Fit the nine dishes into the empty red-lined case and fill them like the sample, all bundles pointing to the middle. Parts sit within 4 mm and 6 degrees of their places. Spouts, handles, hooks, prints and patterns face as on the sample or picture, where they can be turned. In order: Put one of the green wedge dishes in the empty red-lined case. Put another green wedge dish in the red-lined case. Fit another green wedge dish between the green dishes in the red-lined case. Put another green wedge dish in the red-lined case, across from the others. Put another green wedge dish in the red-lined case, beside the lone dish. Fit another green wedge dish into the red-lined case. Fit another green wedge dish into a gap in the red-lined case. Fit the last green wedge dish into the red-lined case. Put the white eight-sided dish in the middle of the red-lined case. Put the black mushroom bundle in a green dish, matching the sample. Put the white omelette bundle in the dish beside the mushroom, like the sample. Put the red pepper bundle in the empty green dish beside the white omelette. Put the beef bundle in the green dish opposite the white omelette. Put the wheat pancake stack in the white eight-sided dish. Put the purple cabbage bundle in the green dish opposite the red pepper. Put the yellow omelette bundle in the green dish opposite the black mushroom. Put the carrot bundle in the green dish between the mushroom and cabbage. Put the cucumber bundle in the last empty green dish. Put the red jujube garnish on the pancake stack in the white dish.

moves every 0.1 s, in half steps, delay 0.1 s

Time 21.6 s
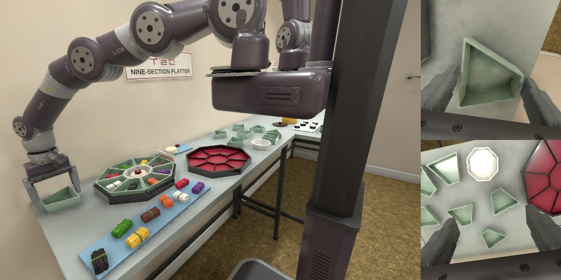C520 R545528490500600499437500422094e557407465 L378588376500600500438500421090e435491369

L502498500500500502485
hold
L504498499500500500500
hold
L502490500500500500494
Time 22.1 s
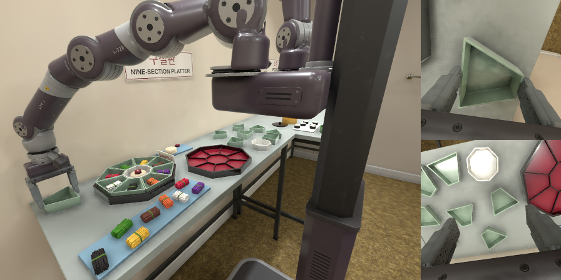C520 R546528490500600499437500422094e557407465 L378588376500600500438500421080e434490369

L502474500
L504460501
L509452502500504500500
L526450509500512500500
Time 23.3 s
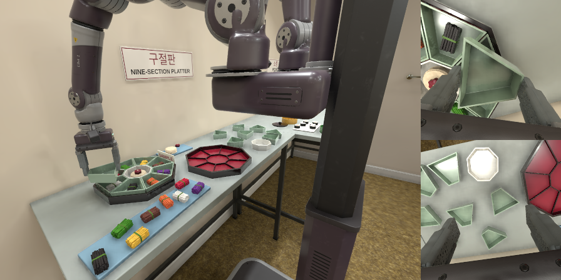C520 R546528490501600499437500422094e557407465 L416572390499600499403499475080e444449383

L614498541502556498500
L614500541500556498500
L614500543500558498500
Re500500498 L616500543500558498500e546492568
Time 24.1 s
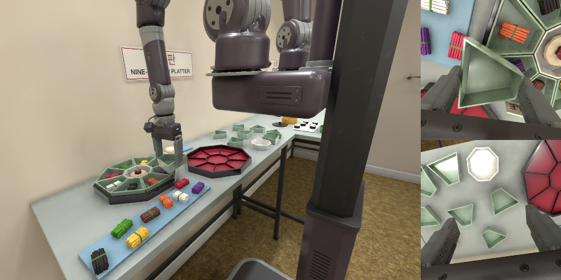C520 R546528490501600499437500422094e557407465 L465572409499600499418500557080e467444412

L614506541502558498500e597510567
L612508541502556498500e605512559
L612510539502554498500e610512552
L601512535502550498500e601514539
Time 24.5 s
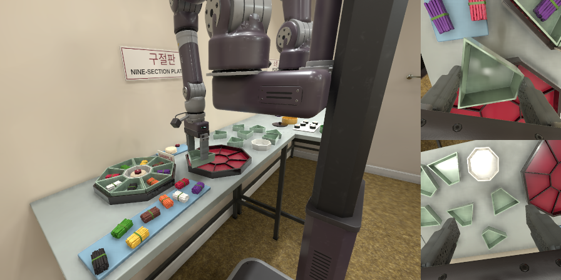C520 R546528490501600499437500422094e557407465 L489573418499600499449500586080e491446425

L583510529502542498500e587512526
L561508521502532498500e564510516
L539506513500520498500
L520504506500510498500
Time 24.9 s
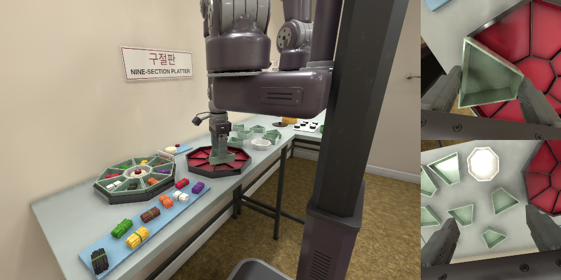C520 R546528490500600499437499422094e557407465 L506575424499600500475500597080e506448429

hold
L502500500
hold
hold
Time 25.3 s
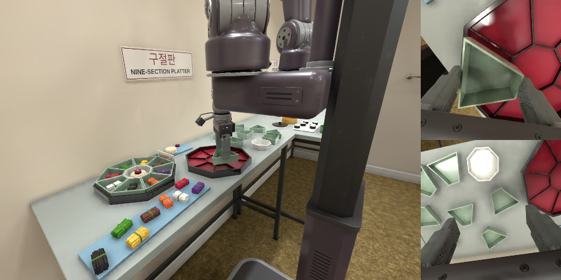C520 R546528490500600499437499422094e557407465 L507576425500600500478500597080e507449430

hold
hold
L497498496
hold
hold
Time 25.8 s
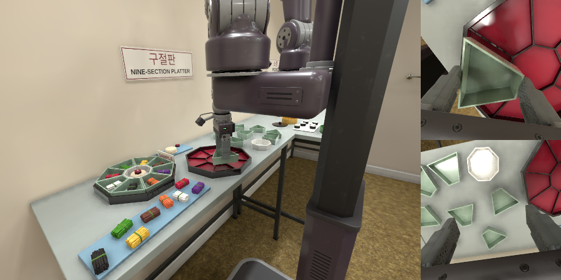C520 R546528490500600499437499422094e557407465 L507576425500600500478500597080e506449430

hold
L501502494
L500504490
L500506490
L500510492
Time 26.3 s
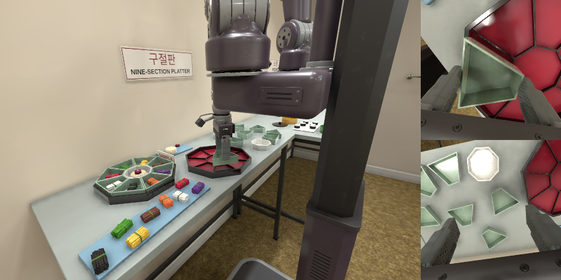C520 R546528490500600499437499422094e557407465 L507577424500600500478500597080e506450430

L501524496
L500536498
L500532498
L500524498
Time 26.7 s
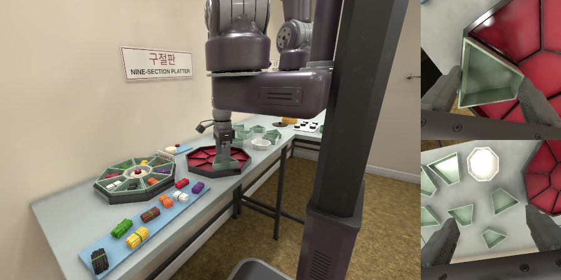C520 R546528490500600499437499422094e557407465 L507584424500600499478501597080e506457432

L500514498
L501506496
L502502498
hold
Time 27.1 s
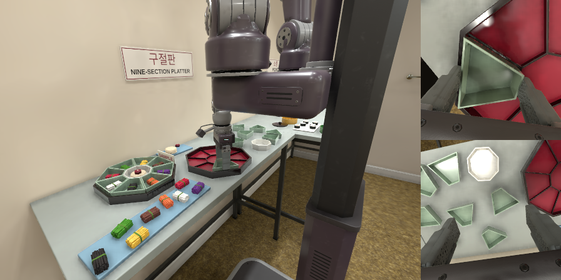C520 R546528490500600499437499422094e557407465 L507586424500600500478500597080e506459432

L499500496
hold
R499498496500500500496 L500500498500500500511
hold
hold
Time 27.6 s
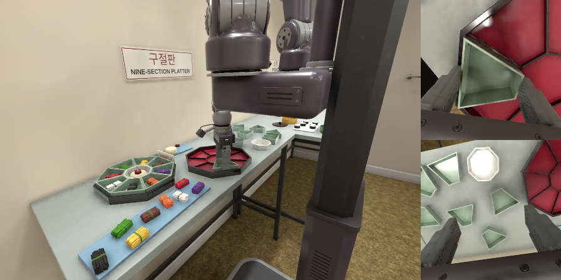C520 R546528490500600499437499422090e557407465 L507586424500600500478500597091e506460432

hold
R502498498 L499496496
R507506503500504500500 L497480494
R516514511500510500500 L492464489500494500500
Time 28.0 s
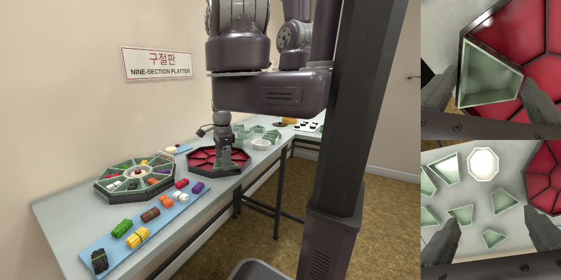C520 R546529491500600499436499423090e557407466 L507585423500600500478500597091e506458432

R531526523502518500500 L473452477500480500500
R543538534502526500500 L452448461500466500500
R551550541502532500500 L430446442500450500500
R555560544502534500500 L411444430500436500500
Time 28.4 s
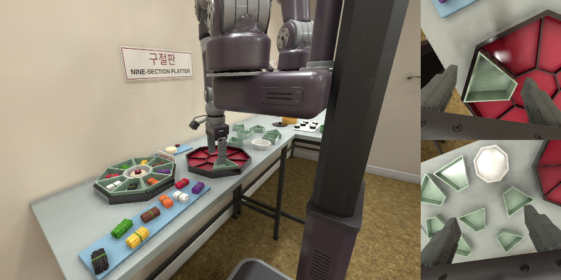C520 R555538498500600499423499436090e560414477 L497573416500600500454500589091e493447425

R556566546502534500500 L403448421498432500500
R558572546502536500500 L403452419498430502500
R560576545502536498500 L405458419498430502500
R560578545502536498500 L405466419498430502500
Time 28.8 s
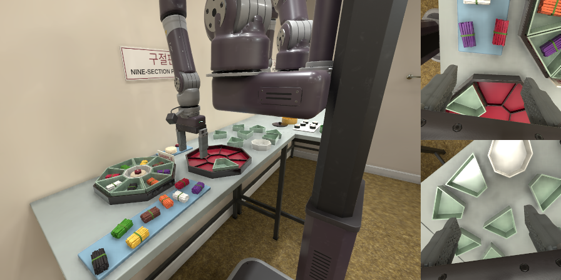C520 R567554509500600498409499459090e568429492 L476563399501600501416500554091e469436405

R560576547504536499500 L405478421498430500500
R560574547504536499500 L408488424498432500500
R558568546502534500500 L418494436498442502500
R555562544502532498500 L435498449496454503500
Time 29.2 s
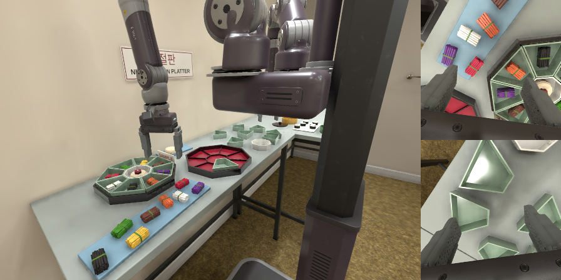C520 R580571520499600499401499485090e578446502 L456559383501600501400501507091e455432382

R548554538502528498500 L456498464498468502500
R539544531502524500500 L475498478498482502500
R529532521502516500500 L488500490498492500500
R516518511502510500500
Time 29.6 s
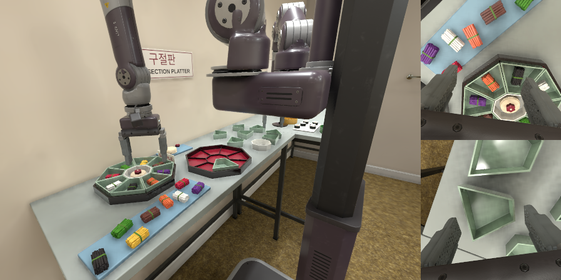C520 R588581527500600499400500503090e585457506 L450559378500600500400500491091e453432377

R507506503 L501500496
R502500500 L501500496
hold
hold
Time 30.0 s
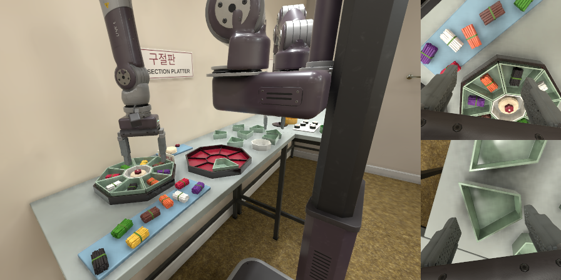C520 R589582528500600500400500505090e585458506 L449559378500600500400500491091e453432377

hold
hold
R501496496
hold
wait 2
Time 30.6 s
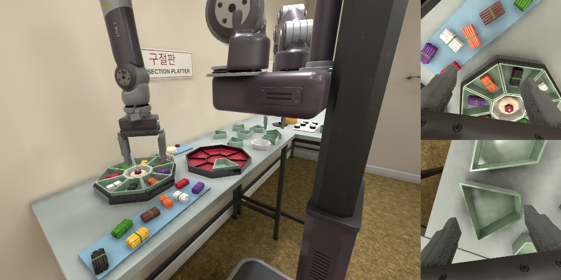C520 R589582527500600500400500505090e585458506 L450559378500600500400500491091e453432377

R495500495
R491504494
R491508496
R495512497
R499520496
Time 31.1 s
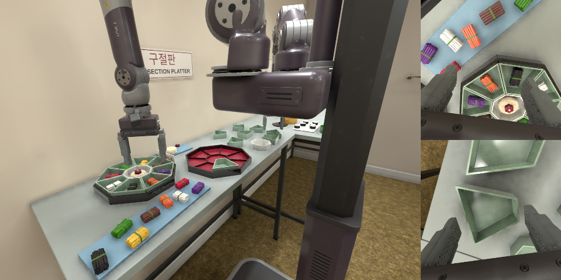C520 R587584527500600500400500505090e584460507 L449559378500600500400500491091e453432377

R501526496
R502518498
hold
hold
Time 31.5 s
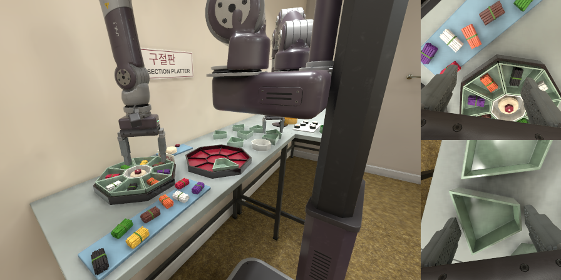C520 R587588527500600499400500505090e584464507 L450559378500600500400500491091e453432377

hold
R500498498502500500485
hold
hold
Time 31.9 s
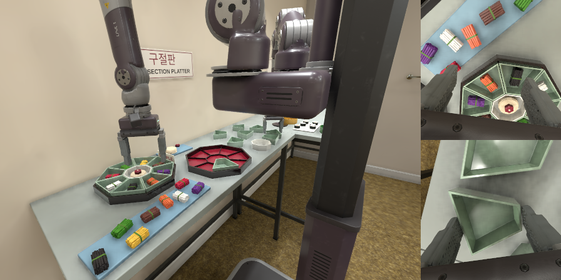C520 R587588527500600500400500505080e584464507 L450559378500600500400500491091e453432377

hold
R502488498
R502474498500500500494
R499462496
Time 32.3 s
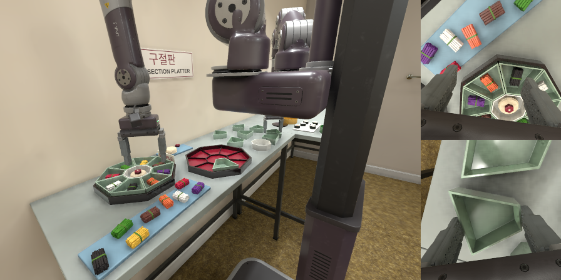C520 R587586527500600500400500505080e584461507 L450559378500600499400500491091e453432377

R496454491
R483452477500498500500
R467454457500494500500
R449462437498492500500
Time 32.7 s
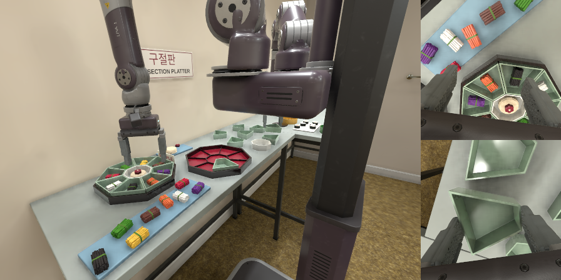C520 R584576522500600501400500503080e581451504 L450559378500600499400500491091e453432377

R433470419498492500500
R425480409500492500500
R422490405500492500500
R422496405498490500500
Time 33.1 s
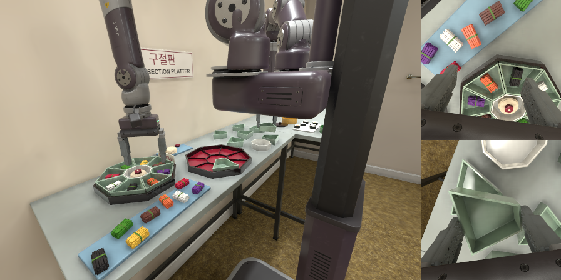C520 R568572503501600501400501497080e568444500 L449559378500600500400500491091e453432377

R422498405498490502500
R422500403498490502500
R422500403498490502500
R422502403498490502500e384514449
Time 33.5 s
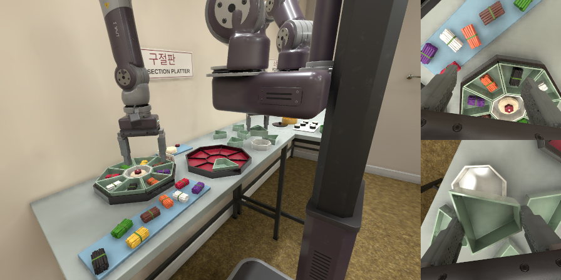C520 R551571483501600501401501489080e546445492 L449559378500600499400500491091e453432377

R422506403498490502500e379518432
R422508405498490502500e383518411
R425510407496492503500e394516392
R432510413496492503500e414514394
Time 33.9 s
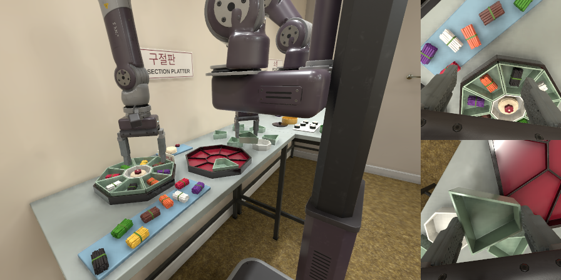C520 R534573463502600501402502483080e520448472 L449560378500600500400500491091e453432377

R445510427498492502500
R461510446498494502500
R475508466
R487504484
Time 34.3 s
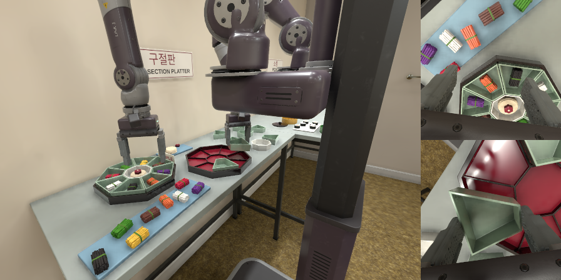C520 R525575450501600501402501478080e510450455 L449560378500600500400500491091e453432377

R495500495
hold
hold
hold
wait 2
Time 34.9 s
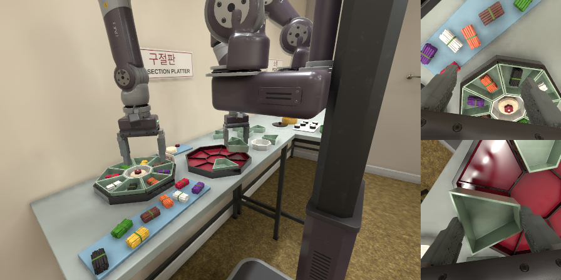C520 R524576450500600500402500478080e509450454 L449559378500600500400500491091e453432377

R505500503
hold
hold
hold
R504500501
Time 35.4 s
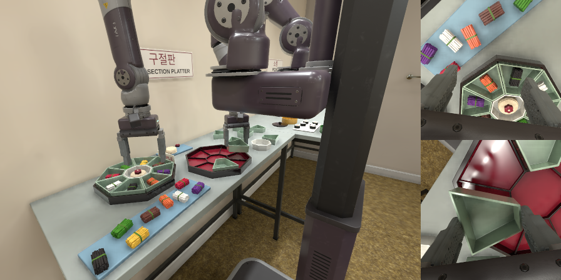C520 R524576450500600500402500478080e509450455 L449559378500600500400500491091e453432377

R509502502
R509506502
R507510503
R504524501
